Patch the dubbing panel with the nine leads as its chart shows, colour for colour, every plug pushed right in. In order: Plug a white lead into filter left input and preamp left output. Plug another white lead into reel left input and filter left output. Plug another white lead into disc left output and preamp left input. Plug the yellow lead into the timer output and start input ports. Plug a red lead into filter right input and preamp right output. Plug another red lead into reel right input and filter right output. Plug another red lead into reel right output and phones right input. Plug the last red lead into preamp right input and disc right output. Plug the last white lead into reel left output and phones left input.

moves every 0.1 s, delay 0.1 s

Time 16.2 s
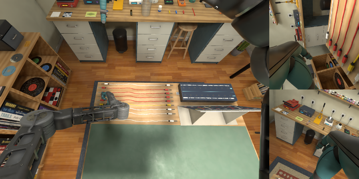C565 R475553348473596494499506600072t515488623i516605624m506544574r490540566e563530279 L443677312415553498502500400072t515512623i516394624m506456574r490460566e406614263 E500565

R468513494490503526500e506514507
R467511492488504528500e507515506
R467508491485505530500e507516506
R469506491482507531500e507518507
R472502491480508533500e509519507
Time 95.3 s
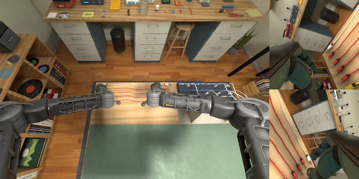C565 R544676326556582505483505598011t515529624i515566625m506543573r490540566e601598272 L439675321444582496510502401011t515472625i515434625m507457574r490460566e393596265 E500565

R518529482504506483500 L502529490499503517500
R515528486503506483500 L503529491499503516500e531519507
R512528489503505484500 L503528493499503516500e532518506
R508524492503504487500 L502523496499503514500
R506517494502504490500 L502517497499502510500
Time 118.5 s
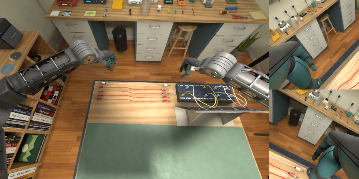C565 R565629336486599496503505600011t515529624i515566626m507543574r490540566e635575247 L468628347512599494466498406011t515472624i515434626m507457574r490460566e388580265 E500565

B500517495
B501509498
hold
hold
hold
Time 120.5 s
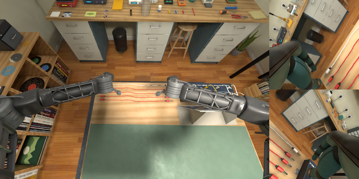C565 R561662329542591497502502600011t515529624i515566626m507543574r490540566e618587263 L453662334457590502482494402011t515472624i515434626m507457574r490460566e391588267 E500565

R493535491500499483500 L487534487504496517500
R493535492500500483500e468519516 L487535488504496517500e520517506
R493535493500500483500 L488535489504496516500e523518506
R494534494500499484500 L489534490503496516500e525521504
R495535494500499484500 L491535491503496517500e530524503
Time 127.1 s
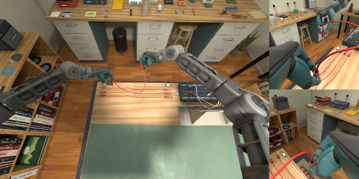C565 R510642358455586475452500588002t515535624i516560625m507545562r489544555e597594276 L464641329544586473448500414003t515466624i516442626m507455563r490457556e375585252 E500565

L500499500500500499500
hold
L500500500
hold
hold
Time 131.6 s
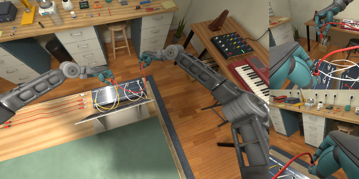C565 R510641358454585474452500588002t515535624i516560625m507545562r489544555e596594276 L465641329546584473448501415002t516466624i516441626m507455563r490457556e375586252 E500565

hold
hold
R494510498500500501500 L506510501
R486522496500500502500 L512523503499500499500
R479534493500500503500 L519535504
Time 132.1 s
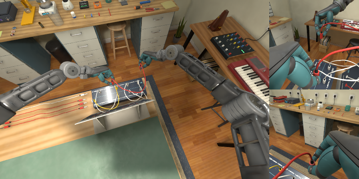C565 R509643358453585475452499588002t515535624i516560625m507545562r489544555e596595276 L465642330546585473448501414002t515466624i516441626m507455563r490457556e376586252 E500565

R476541492500501504500 L522543505499500499500
R479548492500501504500 L520548504t501491497i502511496
R484549494501500503500 L515550503500500499500t501489497i502512496e521524508
R491546497t501507498i501492497 L508546502t501487496i502514495
R496539499t501509498i502490497 L503539501t502485495i503515495
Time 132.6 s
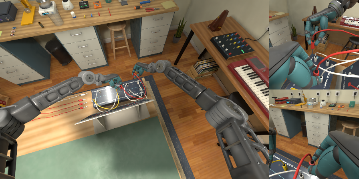C565 R498665354448582475452497588002t515535624i516560625m507545562r489544555e586608273 L475665332548583471448500415002t515466624i516442626m507455563r490457556e386599258 E500565

R499529500t501511497i502488496 L501529500t502483494i503517494
R499519500t502513496i502487495e490505500 L500518500t502482493i503517493
R500508501t502511497i502489496 L500508501t501485495
Rt501506498i501494498 L500503501t501491498i502512496
Lt501493498i501510497
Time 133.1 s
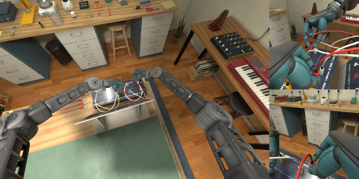C565 R497679353448582475452496588002t514535624i516558625m507545562r489544555e579613272 L476679332548583471448501415002t515465624i516442626m507455563r490457556e392606258 E500565

R500500500
hold
hold
R500504501498500498500 L502503501499500500500
R500508501496500496500 L504506501
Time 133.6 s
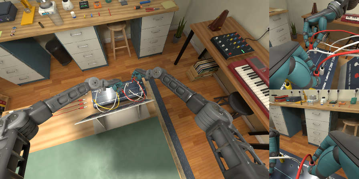C565 R497679353448582475452496588002t514534624i516559625m507545562r489544555e579613272 L476679332548583471448501415003t514467624i516443626m507455563r490457556e392606258 E500565

R499509501 L503507501
R500508501 L501507500
R500508499 L500507500
R500506500 L500507500
R500506501 L500506500
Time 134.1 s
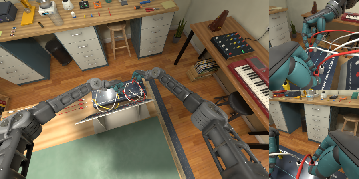C565 R497683354451582472452501588002t514534624i516559625m507545562r489544555e575613273 L477683333548583471448500415003t514467624i516443626m507455563r490457556e394608259 E500565

R500505500 L500505500
L500503500
R500501500
hold
hold
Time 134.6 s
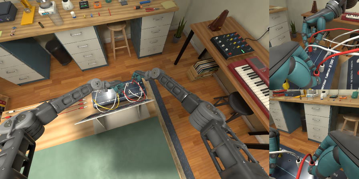C565 R497685354451583472452501588002t514534624i516559625m507545562r489544555e573614273 L477685333548583471448500415003t514467624i516443626m507455563r490457556e395610259 E500565

hold
hold
hold
R499500500
hold
hold
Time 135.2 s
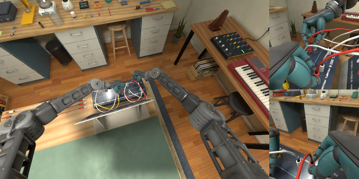C565 R497685354451583472452501588002t514534624i516559625m507545562r489544555e573614273 L477685333548583471448500415003t514467624i516443626m507455563r490457556e395610259 E500565

hold
R500501500t502512497i502490497m500500501r500499501 L500501500t502487496i503514495m500500501
R500502500t502515495i502487495 L500502500t502484495i503517494
R500504500t502515495 L500504500t502483495
R500505500t502515495i502486495 L500506499m500500499
R500508499 L499508499
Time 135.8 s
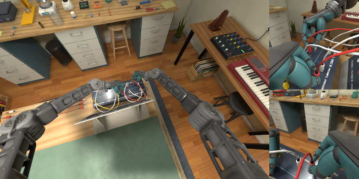C565 R497686354451583472452501588001t515535624i516559625m507545563r489543556e572614273 L477686333548583471448500415002t514467624i516443626m507455563r490457556e396610259 E500565

R501510498t502516494i503484494m500500499 L499510498t502481494i503519492
R501513497t502520492i503481492 L499512497t503478492i504523490
R501513497t502523491i503478491 L499513497t503474490i505526488
R501514497t502526489i503475488 L498514497t503471488i506529486e504503500
R502516497t502529486i503473486 L498516495t503468485i507531483
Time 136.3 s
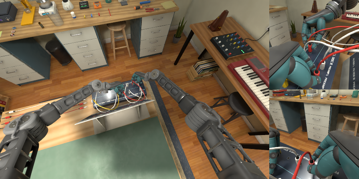C565 R497689354450582472452500588001t517535624i518558625m507545562r489543556e569616272 L477689333548583471448500415002t516466624i516444626m507455562r490457556e397613258 E500565

R501516496t502533484i503470484 L498515494t503465483i507534481
R501514495 L498513493
R502511495r500501499 L498511494
R502510495 L498510494
R501506496 L499506495
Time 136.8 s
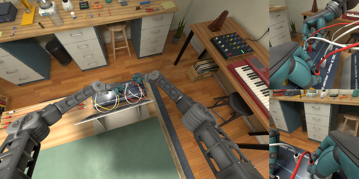C565 R497692354450582472452500587001t517535624i517557624m507545562r489543556e566616271 L477692333548583471448501415001t517466624i516444626m507455562r490457556e399613258 E500565

R500502497 L499502496
R500500498 L500500497
R500499499 L500498498
R500499500 L500498499
Rt503530486i505472486
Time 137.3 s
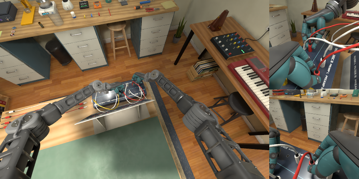C565 R497691354451583472452501588001t516536624i516558625m507545562r489544555e567616272 L477691333548583471448500415001t516465624i516443626m507455562r490457556e398613259 E500565

Rt502523491i503479491
Rt501516495i502486495m499501499
R499499500m499501500
Rt502519494i494483493
Rt504523491i501478490m500500501
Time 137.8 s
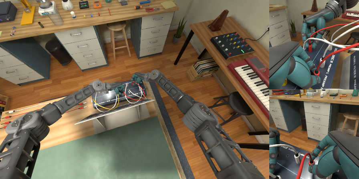C565 R497691354451583472452501588001t513536624i519559625m506546562r489544555e567616272 L477691333548583471448500415001t515465624i516443626m507455562r490457556e398613259 E500565

Rt505527489i504475489
Rt506528488i505474488 Lt504465483i507535480
R500502500t504521492i502480491m500499502r501499502 L499500500t503473488i505527486m500500502r500500502
R500503500t503506497i500494497m500499504r501497506 L499501500t501490496i501509495m500500504r500501505
Rt502495500i499506500m500497509r500498506 Lt500504500i499494499m500503508r500504507
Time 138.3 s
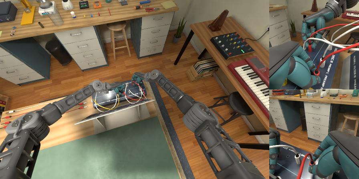C565 R497691354451583472452501588001t513536624i518558625m506545563r489543556e567616272 L477691333548583471448500415001t515466624i516443626m507455563r490457556e398613259 E500565

Rt501493500i496508500m500498508r500497507 Lt500506500i499491500m499501506r500503507
R499501500t501492501i498508501m500500507r500499507 L500499500t500507500i499491500r500501506
R500498500i498504501r500500507 L499498500t500507500i499494500m500500502
R504490501t500496500i499501500r500500505 L494490502i500499500m500501503
R511481505i499499500r500500502 L488480505t500505501
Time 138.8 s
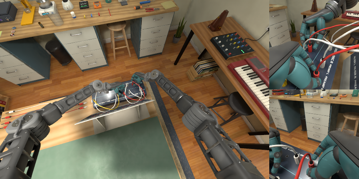C565 R497691354451583472452501588012t515527625i516567626m506543573r490540566e566616272 L478691333548583470448500415010t515470624i515434625m506457570r490460566e399613259 E500565

R517468509501501498500t500501500r500500499e531485505 L482468507500498503500t499504501m500500502
R521459509502501495500r500500498e540478507 L478459505501498506500
R522455507504501491500 L478453500502497509500t499500500m500499501
R520454504505501488500t499501500 L480454493502495512500t500498500m500499501
R519454503505501486500 L481453489502494514500t500497500e473454495
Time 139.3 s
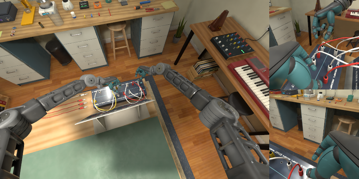C565 R506674358457587476453501588012t516527625i515566626m506544574r490540567e584607275 L468673335541587473451497413015t515475625i515434625m506457573r490460566e387599258 E500565

R519454503505501486500 L482453488502494515500t500497500e478459493
R519454503506501486500 L482453487502495516500e482465491
R519456502506501486500 L482455487502495516500e486472491
R515463502504501488500 L485462489502495514500e490477493
R511471502503501490500 L488471492501496510500
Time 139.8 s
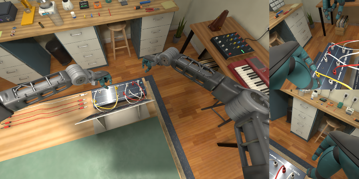C565 R518650360480597488456502590012t515528624i515566626m506544574r490540566e597589277 L457649328518596481462489408011t515472625i515434625m507457574r490460566e375579254 E500565

R506484501 L493484496500498506500
R502494500501500498500
hold
hold
hold
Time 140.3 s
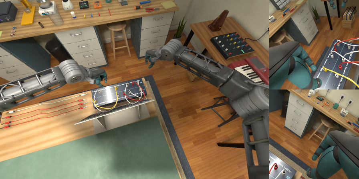C565 R521642361489599491457503590012t515528624i515566626m506544574r490540566e599583278 L454641326509598483467486406011t515472625i515434625m507457574r490460566e374574252 E500565

B499504501
B497510503
B495518505
B493526507
B491533509
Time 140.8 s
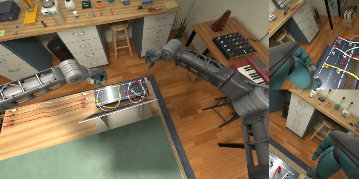C565 R521642361489599491457503590012t515528624i515566626m506544574r490540566e601584278 L454641326509598482467486407011t515472625i515434625m507457574r490460566e375574253 E500565

B489539511
B488546513
B488552515
B487557516
B486561517
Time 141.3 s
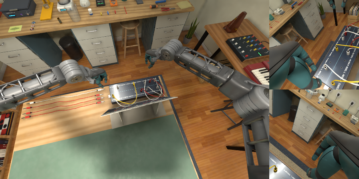C565 R521642361489599491457503590012t515528624i515566626m506544574r490540566e603584278 L454641326509598482467486407011t515472625i515434625m507457574r490460566e377574254 E500565

L500500499 B486565518
B486567519
B487569519
B488570519
B489571519
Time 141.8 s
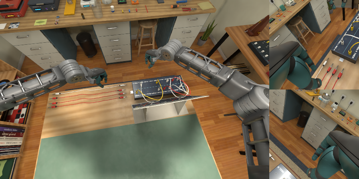C565 R521642361489599491457503590012t515528624i515566626m506544574r490540566e603583278 L454641326509598482467486407011t515472625i515434625m507457574r490460566e378574254 E500565

B491570519
B492567518
B492564518
B494561517
B496556515
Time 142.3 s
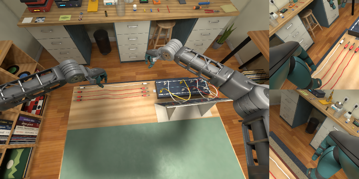C565 R521642361489599491457503590012t515528624i515566626m506544574r490540566e603583278 L454641326509598482467486407011t515472625i515434625m507457574r490460566e377574254 E500565

B496551514
B497545512
B498538510
B499530508
B499523507
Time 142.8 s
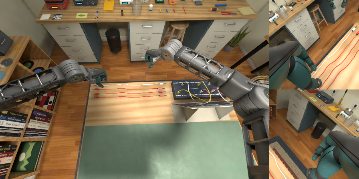C565 R521642361489599491457503590012t515528624i515566626m506544574r490540566e601584278 L454641326509598482467486407011t515472625i515434625m507457574r490460566e376574253 E500565

B499516505
hold
hold
hold
hold
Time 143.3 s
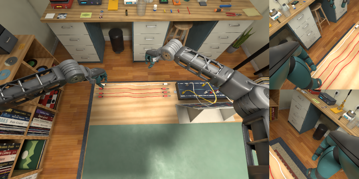C565 R521642361489599491457503590012t515528624i515566626m506544574r490540566e599584278 L454641326510598482467486407011t515472625i515434625m507457574r490460566e373574252 E500565

hold
hold
hold
R504506496501501496500 L498506501501499504500
R508513492502503492500 L496513501502498508500
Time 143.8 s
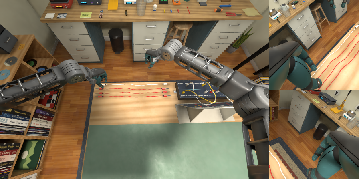C565 R521642361490599492457503590012t515528624i515566626m506544574r490540566e599584278 L454641326509598483467486406011t515472625i515434625m507457574r490460566e374574253 E500565

R512520488503504488500 L495520501503497512500
R515525485504504485500 L493524502504497515500
R516527484504505484500 L492527502505497517500
R517527484504505484500 L492527502505496517500
R516527483504505483500 L492527502505496516500
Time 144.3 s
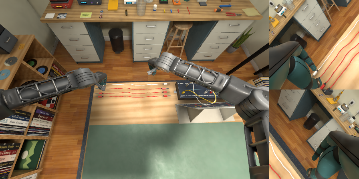C565 R530654354514599498466507594012t515528624i515566626m506544574r490540566e601585277 L449653327484598488477485404011t515472625i515434625m507457574r490460566e378577258 E500565

R516527483504505483500 L492527503505497516500e518507516
R515528484504505484500 L492528503505497517500e521509517
R516528485505505484500 L493527503505496517500
R517528484504505483500e489509503 L493528502504496517500
R516528483504505483500e487509504 L492528502505496517500
